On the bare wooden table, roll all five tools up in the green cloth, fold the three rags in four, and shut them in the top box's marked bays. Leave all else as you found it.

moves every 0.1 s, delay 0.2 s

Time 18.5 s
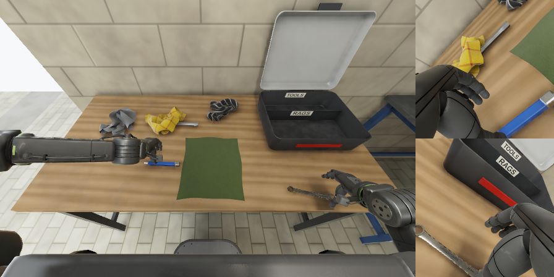C552 R601627294500600500524500597081t513490603i518589604m503590605r489590602l476588586e603597197 L450631329500600500495500400047t513491604i518431605m504431605r490430602l477431593e386553279 E500552

L503537500t500499500i500501500r500501500l499496498e511520510
L502531499i500501500m500501500l499499499e510515509
L501524499501499500500m500501500l499499498
L501515499
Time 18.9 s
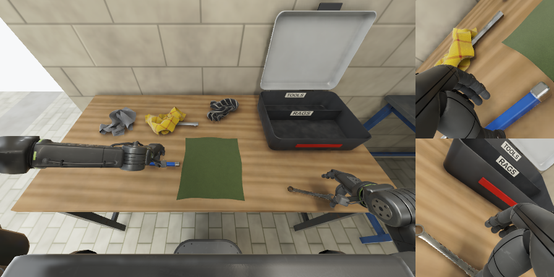C552 R601627293500600500524500597081t513490603i518589604m503590605r489590602l476588586e603597197 L451642329500600499496499400043t513487604i518432605m503431605r490431602l478432593e388559282 E500552

Ll501502499
Ll500498499
L500500499
hold
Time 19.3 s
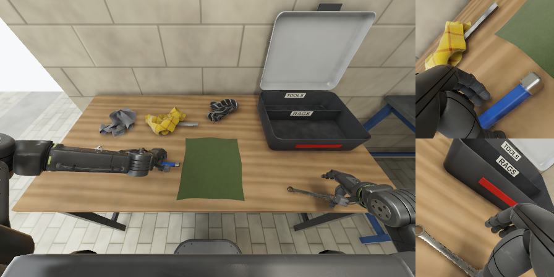C552 R601627293500600500524500597081t513490603i518589604m503590605r489590602l476588586e603597197 L451649329500600500497500400044t513489604i518432605m503432605r490432602l477432592e391563284 E500552

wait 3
L499499499
hold
hold
L500499499
hold
hold
Lt500495500i500505500m500505500r500505500l500506500
hold
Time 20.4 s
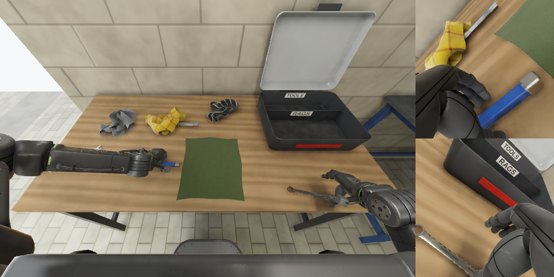C552 R601627293500600500524500597081t513490603i518589604m503590605r489590602l476588586e603597197 L451649329500600500497500400044t513489604i518432605m503432605r490432602l477430591e390563284 E500552

Li500505500m500505500r500505500l500506500
Lt500496500i500505500m500505500r500505500l500506500
Lt500496500i500505500m500505500r500505500l500505500
Lt500496500i500506500m500505500r500505500l500505500
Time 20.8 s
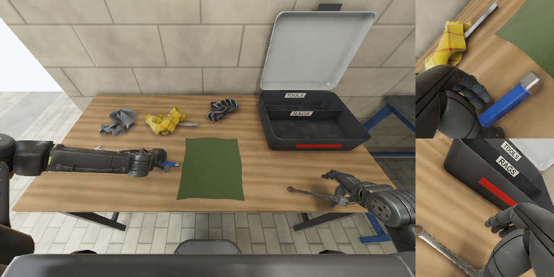C552 R601627293500600500524500597081t513490603i518589604m503590605r489590602l476588586e603597197 L451648329500600500497500400034t513484604i518438605m503438605r490437602l477437591e390563284 E500552

Lt500496500i500506500m500505500r500505500l500505500
Lt500496500i500506500m500505500r500505500l500505500
Lt500496500i500506500m500505500r500505500l500505500
Lt500496500i500506500m500505500r500505500l500505500
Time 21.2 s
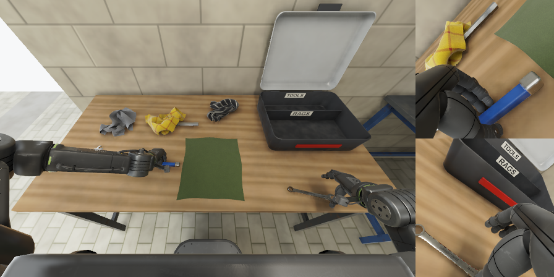C552 R601627293500600500524500597081t513490603i518589604m503590605r489590602l476588586e603597197 L451648329500600500497500400023t513480604i518445606m503444605r490443602l477443592e390563284 E500552

Lt500496500i500506500m500505500r500505500l500505500
Lt500496500i500506500m500505500r500505500l500505500
Lt499500500i500501499m500505500r500505500l500505500
Lt500492498i499505498m500501499r500507500l500505500
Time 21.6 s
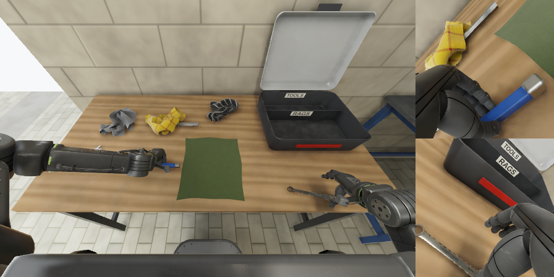C552 R601627293500600500524500597081t513490603i518589604m503590605r489590602l476588586e603597197 L451648329500600500497500400014t513476605i518451606m503450606r490450602l477449592e390563284 E500552

Lt502479493i499510496m500503498
Lt503469486i499515493m500505496r500504498
Lt503468485i499517492m500507496r500505498
Lt503469486i498519492l500501500
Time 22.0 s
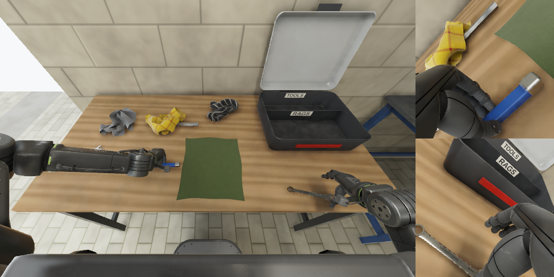C552 R601627293500600500524500597081t513490603i518589604m503590605r489590602l476588586e603597197 L451648329500600500497500400011t513475605i518452606m503452605r489454603l476455592e390563284 E500552

Lm501508497r501505498
Lt502470486r501506497
Li496519491m501507497
hold
